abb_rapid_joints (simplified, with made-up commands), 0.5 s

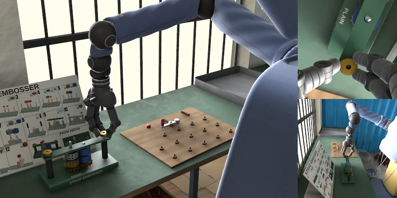R joints 110 10 -101 101 -79 18 167, 691 118 954, 0 0 -100, 97 23 0, 18, tips 0 -22 177, 15 18 177, -15 19 178. Torso joints 591. Camera -291 751 1581, 70 -60 -40, -65 -76 0
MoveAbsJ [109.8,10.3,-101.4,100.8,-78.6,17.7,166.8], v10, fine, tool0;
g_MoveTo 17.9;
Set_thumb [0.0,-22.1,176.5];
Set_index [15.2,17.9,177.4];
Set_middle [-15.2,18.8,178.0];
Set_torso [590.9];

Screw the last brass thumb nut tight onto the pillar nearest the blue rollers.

MoveAbsJ [113.0,9.7,-105.6,101.1,-74.4,20.1,133.6], v40, fine, tool0;
g_MoveTo 31.0;
Set_thumb [0.0,-27.8,176.7];
Set_index [15.2,25.2,177.9];
Set_middle [-15.2,26.6,178.1];
